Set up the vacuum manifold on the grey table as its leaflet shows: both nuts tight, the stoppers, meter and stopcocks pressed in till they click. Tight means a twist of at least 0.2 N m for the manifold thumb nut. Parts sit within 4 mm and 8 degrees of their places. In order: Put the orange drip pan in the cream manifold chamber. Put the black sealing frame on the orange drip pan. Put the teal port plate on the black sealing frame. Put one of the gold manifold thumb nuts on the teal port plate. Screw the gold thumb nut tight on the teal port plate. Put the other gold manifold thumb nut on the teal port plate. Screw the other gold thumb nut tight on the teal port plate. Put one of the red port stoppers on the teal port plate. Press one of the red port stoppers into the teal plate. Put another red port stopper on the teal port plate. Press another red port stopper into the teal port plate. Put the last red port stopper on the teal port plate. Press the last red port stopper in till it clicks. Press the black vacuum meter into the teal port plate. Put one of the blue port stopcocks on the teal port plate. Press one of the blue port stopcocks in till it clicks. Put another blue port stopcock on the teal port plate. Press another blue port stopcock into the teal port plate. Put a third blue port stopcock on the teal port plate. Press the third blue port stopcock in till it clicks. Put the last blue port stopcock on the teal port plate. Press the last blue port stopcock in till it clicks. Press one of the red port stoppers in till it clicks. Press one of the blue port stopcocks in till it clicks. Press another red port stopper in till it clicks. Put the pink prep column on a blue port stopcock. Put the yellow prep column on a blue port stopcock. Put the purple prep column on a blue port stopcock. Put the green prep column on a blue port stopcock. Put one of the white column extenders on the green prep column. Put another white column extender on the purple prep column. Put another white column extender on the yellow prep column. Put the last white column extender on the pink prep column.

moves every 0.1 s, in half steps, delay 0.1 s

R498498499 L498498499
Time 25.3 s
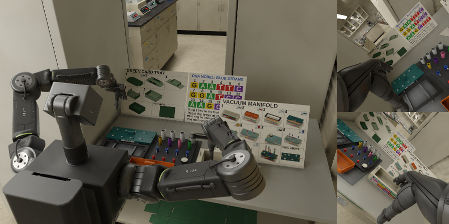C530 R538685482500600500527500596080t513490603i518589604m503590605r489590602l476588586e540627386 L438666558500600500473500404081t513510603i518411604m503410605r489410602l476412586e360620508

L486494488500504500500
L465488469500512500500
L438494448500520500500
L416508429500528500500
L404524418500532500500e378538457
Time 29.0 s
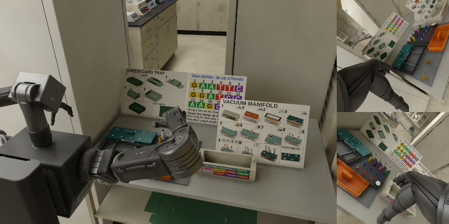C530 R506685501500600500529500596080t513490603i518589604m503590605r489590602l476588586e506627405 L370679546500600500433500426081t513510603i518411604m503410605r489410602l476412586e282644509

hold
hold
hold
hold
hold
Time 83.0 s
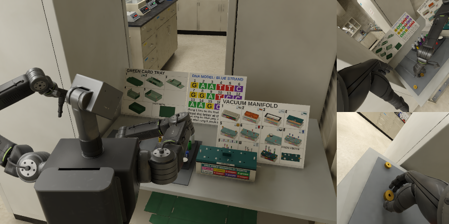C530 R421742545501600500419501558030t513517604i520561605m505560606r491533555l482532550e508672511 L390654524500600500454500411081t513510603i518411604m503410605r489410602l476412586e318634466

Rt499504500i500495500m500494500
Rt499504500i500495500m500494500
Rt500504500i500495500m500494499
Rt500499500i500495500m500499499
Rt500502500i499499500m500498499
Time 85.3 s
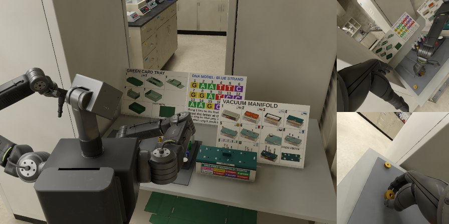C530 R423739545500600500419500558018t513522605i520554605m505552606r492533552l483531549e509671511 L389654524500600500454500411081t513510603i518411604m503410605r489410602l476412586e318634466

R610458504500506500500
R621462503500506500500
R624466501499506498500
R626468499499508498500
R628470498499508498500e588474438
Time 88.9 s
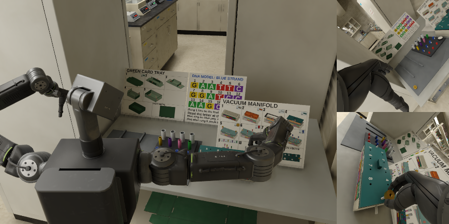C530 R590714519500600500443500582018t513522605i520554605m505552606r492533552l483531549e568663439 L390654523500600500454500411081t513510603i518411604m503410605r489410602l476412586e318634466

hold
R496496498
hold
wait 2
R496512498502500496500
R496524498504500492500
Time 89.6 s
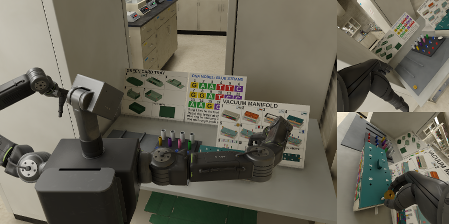C530 R590714519500600500443500582018t513522605i520554605m505552606r492533552l483531549e568663439 L390654523500600500454500411081t513510603i518411604m503410605r489410602l476412586e318634466

R496524498
R499516498
R499508498
R499508498
R499506498
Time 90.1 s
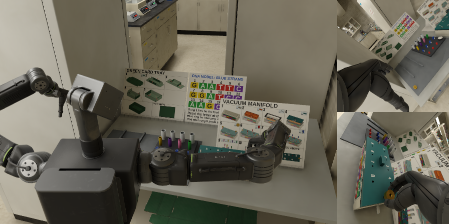C530 R590718519503600502443501582018t513522605i520554605m505552606r492533552l483531549e568663438 L390654523500600500454500411081t513510603i518411604m503410605r489410602l476412586e318634466

R498506497
hold
hold
R497498500
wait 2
R499502498498500504500
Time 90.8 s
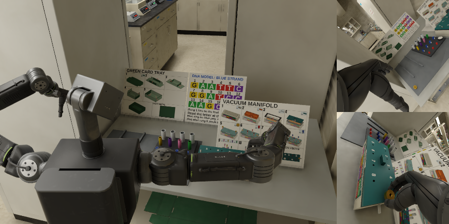C530 R590720519504600502443501582018t513522605i520554605m505552606r492533552l483531549e568664438 L390654523500600500454500411081t513510603i518411604m503410605r489410602l476412586e318634466

R499504498498506507500
R500506497498540507500
R499502498498576504500
R499498496498602501500
R496498495500610500500
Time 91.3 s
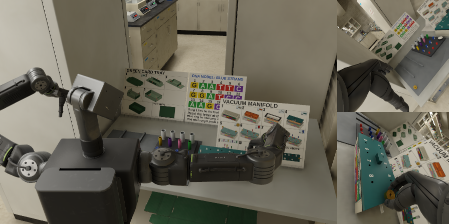C530 R590721519500600499461501592018t512522605i520553605m505552605r492533552l483531549e568664435 L390654524500600500454500411081t513510603i518411604m503410605r489410602l476412586e318634466

R496498498502612499500
R496498498502610499500
R496498498502610499500l500499501e500498497
R496498498502612499500
R497498500503614498500
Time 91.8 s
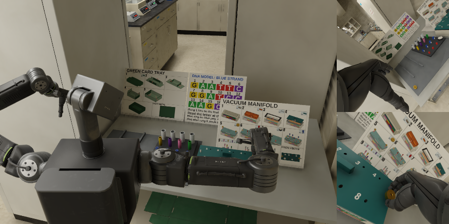C530 R590721519499600498544502590018t511523604i520554605m505554606r492533552l483530549e567662426 L390654523500600500454500411081t513510603i518411604m503410605r489410602l476412586e318634466

R497498500502608496500
R497498500500574497500m500495499l501499501
R497498500499538498500
hold
hold
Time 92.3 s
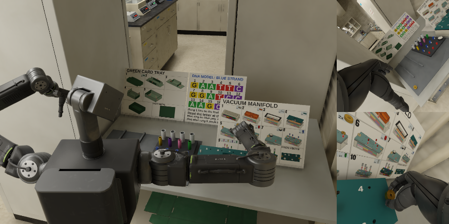C530 R590721519500600500590500543018t511523604i520554605m505554606r492533552l483529550e568663433 L390654523500600500454500411081t513510603i518411604m503410605r489410602l476412586e318635466

hold
R497500500t502506499i499497499m500496499
R497502500t501502500i500499500m500499500
R497500500t500499500i500501500m500501500
R497498500t500499500i500502500
R497500500t500498500i500502500m500502500
R497500500500494500500t501498500i500503500m500502500
R498500497500460500500t501495500i500505500m500507499r500500501l500501500
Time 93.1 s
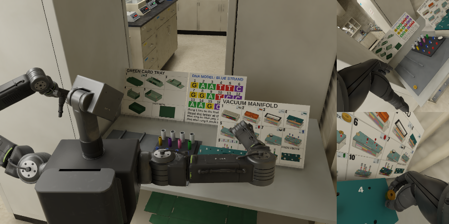C530 R590721519500600500591500542022t510521605i520556605m505556607r492533552l483529550e568663434 L390654523500600500454500411081t513510603i518411604m503410605r489410602l476412586e318635466

R498500497500424500500t501496500i500505500m500508499r500500502
R499498496501398502500t501498500m500506499r500500503e495500449 Le498500501
R500496497503390500500m500501500r500500502l500501500
R500496497503388500500t501500500l500501500
R502498499504388499500m500498500r500500501l500501500
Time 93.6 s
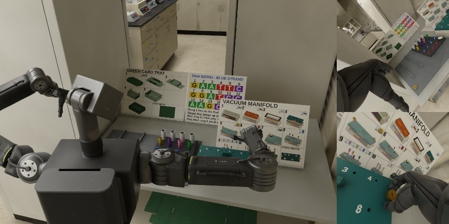C530 R589721519499600498556502583033t512517605i520562605m505564606r492533554l483530550e567663427 L390654523500600500454500411081t513510603i518411604m503410605r489410602l476412586e318635466

R503496500504388499500l500501500
R503496500504388499500l500501500
R500494500503388500500l500501500
R498494501504394502500l500501500
R497494502504426502500l500501500
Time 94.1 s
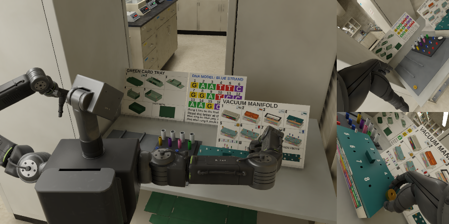C530 R590722519501600499481502598032t512517604i520562605m505562606r492533555l482531550e567664432 L390654523500600500454500411081t513510603i518411604m503410605r489410602l476412586e318635466

R496496501503462500500l500501500
hold
hold
hold
R515498507
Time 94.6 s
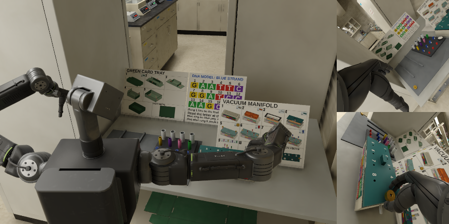C530 R590721519500600501443500582032t512517604i520562605m505562606r492533555l482532550e568664440 L390654523500600500454500411081t513510603i518411604m503410605r489410602l476412586e318635466

R528498514
R520500520
R499500518
R477498502
R463496483
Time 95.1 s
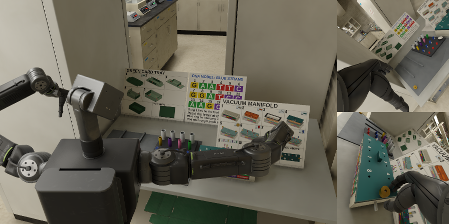C530 R593721523500600500443500582032t512517604i520562605m505562606r492533555l482532550e567664445 L390654524500600500454500411081t513510603i518411604m503410605r489410602l476412586e318635466

R456496470
R457496465
R478496459t505503500
R508498457
R532498476t501501500
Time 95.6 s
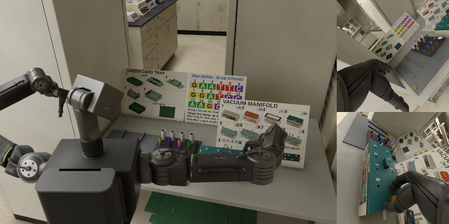C530 R585721517501600500443500582033t512516605i520562605m505562606r492533555l482532550e568664435 L390654523500600500454500411081t513510603i518411604m503410605r489410602l476412586e318635466

R541500502
R544500523t499500500
R542500531m499494499
R520500537m499493498
R494500539i498495499
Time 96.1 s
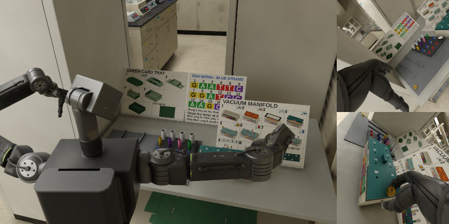C530 R593721518500600500442499582035t513517605i522566606m506564606r492533555l482532550e567664441 L390654524500600500454500411081t513510603i518411604m503410605r489410602l476412586e318635466

R470498520i498495499m500500499
R455496493i499499500m500501501
R451496474m500501501
R455496466i501501500
R480498460t502503500
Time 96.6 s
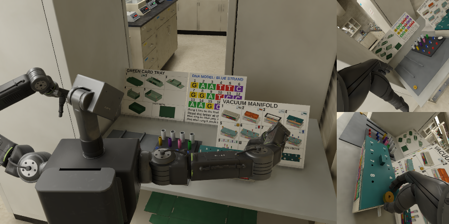C530 R588721520500600500443500582035t511514605i519561605m505562605r492533555l482532550e568664439 L390654523500600500454500411081t513510603i518411604m503410605r489410602l476412586e318635466

R510498456
R532500476
R541498502
R544498523
R544500533m499495499
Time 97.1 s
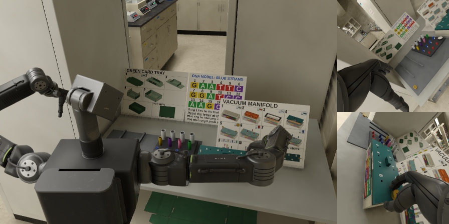C530 R588721514500600501443500582033t512517605i520562605m506564606r492533555l482532550e568663435 L390654523500600500454500411081t513510603i518411604m503410605r489410602l476412586e318635466

R521502539m499492498
R494502539i498495500m499497499
R469498518i499496500
R455496493i499499500m500501500
R451496474
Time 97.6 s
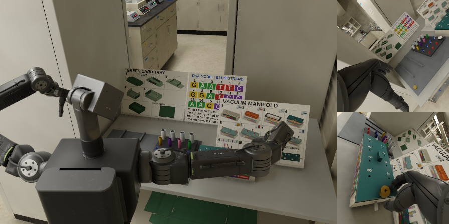C530 R593722522500600500443500582032t512517605i520562605m505561605r492533555l482532550e567664444 L390654524500600500454500411081t513510603i518411604m503410605r489410602l476412586e318635466

R455496466
R479498458
R508498457e500506466 Le501498502
R532498476i501500500
R542498504
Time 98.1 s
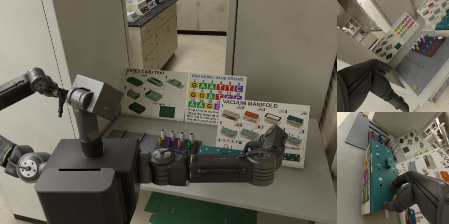C530 R586721515501600500443500582032t512517605i519561605m505562605r492533555l482532550e567663433 L390654523500600500454500411081t513510603i518411604m503410605r489410602l476412586e318635466

R544500523
R542500531
R521500539i499499500m499493499
R494500539i498495500
R470498520m500499500
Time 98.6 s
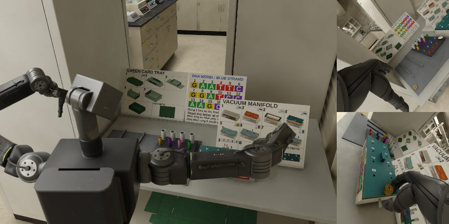C530 R594721520500600500442500582034t512517605i521565606m505562605r492533555l482532550e567664443 L390654524500600500454500411081t513510603i518411604m503410605r489410602l476412586e318635466

R455498493m500501500
R453496473
R455496466i500501500
R479496458t504503500
R508498457
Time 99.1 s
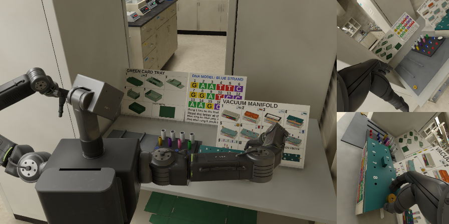C530 R586721519501600500443500582033t511515605i520561606m505562605r492533555l482532550e568664437 L390654523500600500454500411081t513510603i518411604m503410605r489410602l476412586e318635466

R532500476
R542500504
R544500523m500499500
R542500531
R520500537m499493499
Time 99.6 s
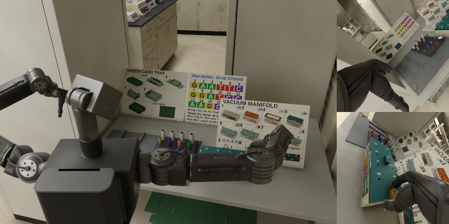C530 R591721516500600500442499582036t513517605i520563606m506567606r492533555l482532550e568664438 L390654523500600500454500411081t513510603i518411604m503410605r489410602l476412586e318635466

R494500539i499494499
R470498520m500499500
R455496493i500499500m500501500
R451496474
R455496466t501501500
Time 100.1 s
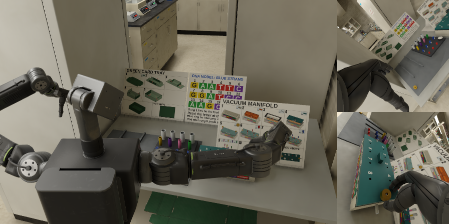C530 R590721522500600500443500582032t512516605i520561605m505561605r492533555l482532550e567664442 L390654524500600500454500411081t513510603i518411604m503410605r489410602l476412586e318635466

R480496460
R508498457
R532498476
R541500502
R544500523
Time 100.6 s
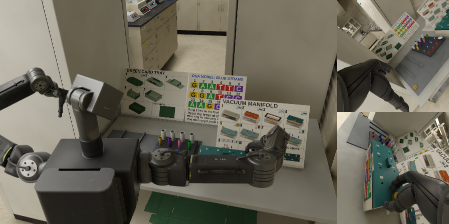C530 R588721514500600501443500582032t512517605i520561606m505562605r492533555l482532550e567664433 L390654523500600500454500411081t513510603i518411604m503410605r489410602l476412586e318635466

R544500530m499494499
R527500530m499492499
R505500524m499496500
R479500505i499494499m499500500
R465500489i500498500m500501500
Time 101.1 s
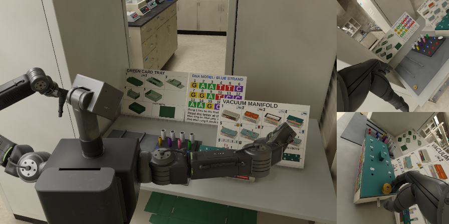C530 R594721520500600500443500582032t512517605i520563606m505560605r492533555l482532550e567664444 L390654524500600500454500411081t513510603i518411604m503410605r489410602l476412586e318635466

R471498484
Ri500501500
R495498496
hold
hold
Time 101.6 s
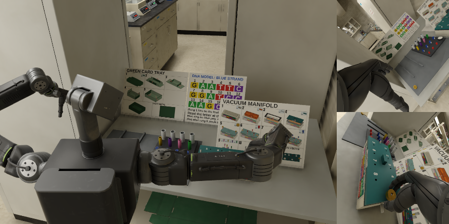C530 R590721519500600500443500582031t512517605i520561605m505561605r492533555l482532550e568664439 L390654523500600500454500411081t513510603i518411604m503410605r489410602l476412586e318635466

R511496509
R524496519
R516496525
R499498523
R476498505
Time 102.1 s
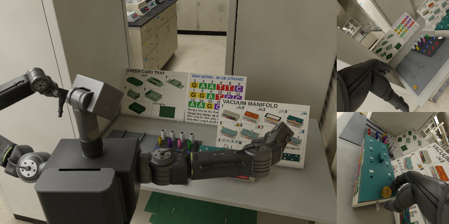C530 R593721522500600500443500582032t512517605i520561605m505561605r492533555l482532550e567664444 L390654523500600500454500411081t513510603i518411604m503410605r489410602l476412586e318635466

R463498483
R455496469
R456496463
R478496459t505504500
R508498457
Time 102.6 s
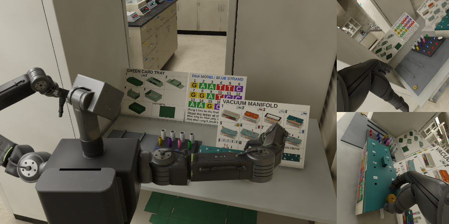C530 R586721519500600500443500582034t511515605i520561605m505561605r492533555l482532550e568664437 L390654523500600500454500411081t513510603i518411604m503410605r489410602l476412586e318635466

R532498476t501501500
R542500504
R545500524
R542500531
R520500537m499494499
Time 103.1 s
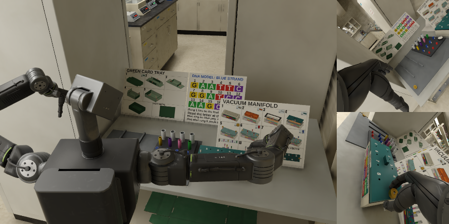C530 R591721516500600500442499582035t513517605i520563605m506567606r492533555l482532550e568664438 L390654523500600500454500411081t513510603i518411604m503410605r489410602l476412586e318635466

R493500538
R467498519i499496500
R455496493i500499500m500501500
R452494475m500501500
R455496466t502501500
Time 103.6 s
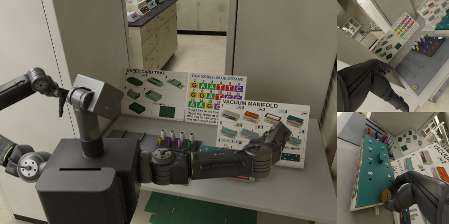C530 R591722522500600500443500582031t513517605i520561605m505561605r492533555l482532550e567664442 L390654524500600500454500411081t513510603i518411604m503410605r489410602l476412586e318635466

R479496458t504504500
R508498457
R532498476t500501500
R542500504
R544500523
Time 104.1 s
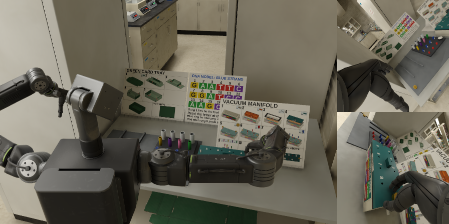C530 R586721515500600501443500582032t513517605i520561605m505562605r492533555l482532550e567663433 L390654523500600500454500411081t513510603i518411604m503410605r489410602l476412586e318635466

R542500531m499495499
R520500537m499493499
R494500539m500497500
R470500520m500499500
R455498493m500501500
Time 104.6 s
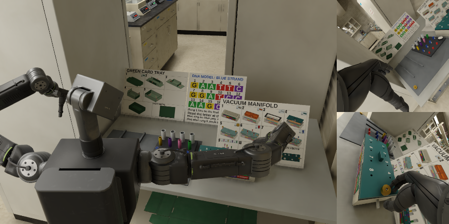C530 R594721521500600500443500582032t513517605i520563605m505561605r492533555l482532550e567664444 L390654524500600500454500411081t513510603i518411604m503410605r489410602l476412586e318635466

R451496474
R455496466
R479496458t505504499
R508498457
R532498476t501501500
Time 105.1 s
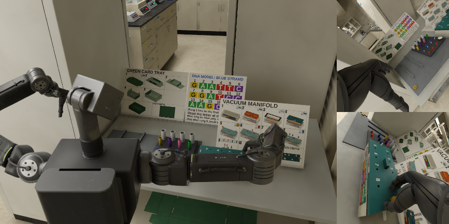C530 R585721517501600501443500582032t512517605i520561605m505562605r492533555l482532550e568663435 L390654523500600500454500411081t513510603i518411604m503410605r489410602l476412586e318635466

R542498504
R544498523t499499500
R542500531m499495499
R520502537m499493499
R494502539
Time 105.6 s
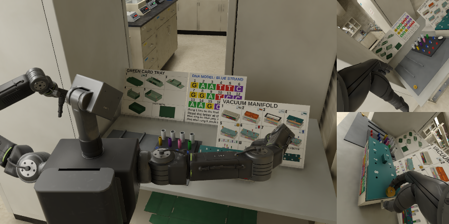C530 R593721518500600500442499582035t513517604i521566606m505563605r492533555l482532550e567664441 L390654524500600500454500411081t513510603i518411604m503410605r489410602l476412586e318635466

R467498519m500499500
R455496493m500501500
R451494474
R455496466
R479496458t504504500
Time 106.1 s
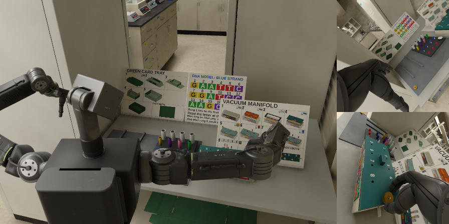C530 R589722521500600500443500582034t509514604i520561605m505561605r492533555l482532550e568663439 L390654524500600500454500411081t513510603i518411604m503410605r489410602l476412586e318635466

R508498457e498506467
R532500476
R542500504
R545498524
R542500531e497496564
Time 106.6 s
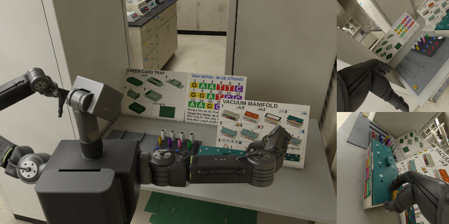C530 R588721514500600500443500582033t513517604i520561605m506564606r492533555l482532550e568664435 L390654523500600500454500411081t513510603i518411604m503410605r489410602l476412586e318635466

R520500537m499493499e497496554
R494500539e498496538
R470500520m500499500
R455496493m500501500
R453496473
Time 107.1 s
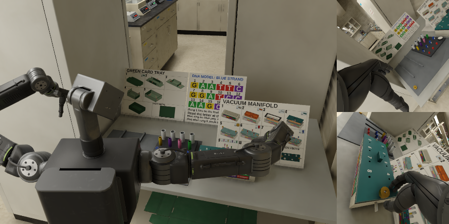C530 R593722522500600500443500582031t513517604i520562605m505561605r492533555l482532550e567664444 L390654524500600500454500411081t513510603i518411604m503410605r489410602l476412586e318635466

R455496466
R478496459e500506453 Le500500500
R508498457
R532498476
R542500504
